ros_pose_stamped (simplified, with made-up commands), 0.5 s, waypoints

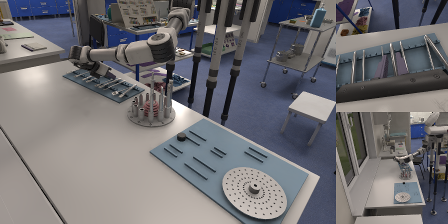R 552 -160 60, -76 -11 -64, -14 99 0, 21. Base. Camera 1139 751 529, -64 -56 -53, -69 72 7
pose: {position: {x: 0.5522, y: -0.1599, z: 0.0596}, orientation: {x: 0.067, y: -0.904, z: 0.028, w: 0.422}}
gripper: {position: 0.0210}
base: {forward: 0.0000, left: 0.0000, turn_left: 0.000}

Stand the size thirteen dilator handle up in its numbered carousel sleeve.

pose: {position: {x: 0.5529, y: -0.1602, z: 0.0295}, orientation: {x: 0.072, y: -0.906, z: 0.028, w: 0.416}}
